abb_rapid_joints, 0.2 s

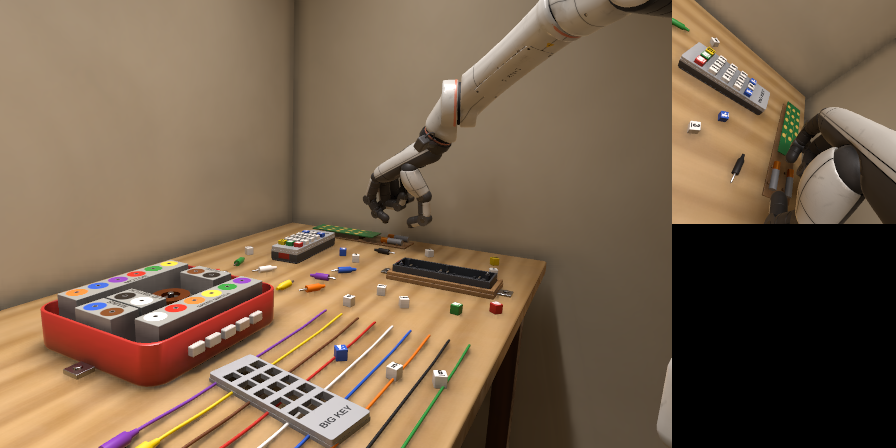R joints 0 58 58 13 35 -58, 894 51 52, 8 -15 -99, 86 51 -1, 28, tips 23 32 155, 23 101 156, 9 62 106, -14 57 94, -30 56 85. Torso joints 493. Base. Camera -55 529 281, 92 -32 -21, -33 -94 3
MoveAbsJ [-0.2,58.0,57.6,12.9,34.6,-58.0], vmax, fine, tool0;
g_MoveTo 28.1;
Set_thumb [23.4,31.9,154.5];
Set_index [23.3,100.9,156.3];
Set_middle [9.0,61.8,105.5];
Set_ring [-14.2,57.4,93.7];
Set_little [-30.1,55.6,84.7];
Set_torso [492.9];
Set_base [0.0,0.0,0.0];

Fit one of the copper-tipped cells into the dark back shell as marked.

MoveAbsJ [0.8,61.4,52.8,17.4,38.1,-68.0], vmax, fine, tool0;
g_MoveTo 28.7;
Set_thumb [23.8,32.0,154.4];
Set_index [23.3,101.3,155.9];
Set_middle [8.2,61.8,105.7];
Set_ring [-14.3,57.8,93.8];
Set_little [-30.4,55.6,84.7];
